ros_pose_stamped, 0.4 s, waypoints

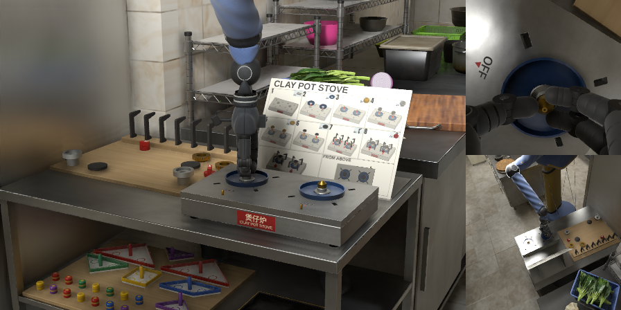R 406 -871 871, 0 0 -100, 100 -5 0, 7, tips 0 -17 158, 15 11 159, -15 14 160. Base. Camera -1323 -909 1450, 96 4 -29, 4 -100 -2
pose: {position: {x: 0.4062, y: -0.8705, z: 0.8710}, orientation: {x: -0.724, y: -0.690, z: 0.000, w: 0.003}}
gripper: {position: 0.0071}
thumb: {thumb_x: 0.0000, thumb_y: -0.0172, thumb_z: 0.1579}
index: {index_x: 0.0152, index_y: 0.0105, index_z: 0.1586}
middle: {middle_x: -0.0152, middle_y: 0.0141, middle_z: 0.1603}
base: {forward: 0.0000, left: 0.0000, turn_left: 0.000}

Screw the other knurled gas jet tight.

pose: {position: {x: 0.4080, y: -0.8691, z: 0.8702}, orientation: {x: -0.927, y: -0.374, z: 0.000, w: 0.002}}
gripper: {position: 0.0000}
thumb: {thumb_x: 0.0000, thumb_y: -0.0102, thumb_z: 0.1558}
index: {index_x: 0.0152, index_y: 0.0086, index_z: 0.1586}
middle: {middle_x: -0.0152, middle_y: 0.0058, middle_z: 0.1558}
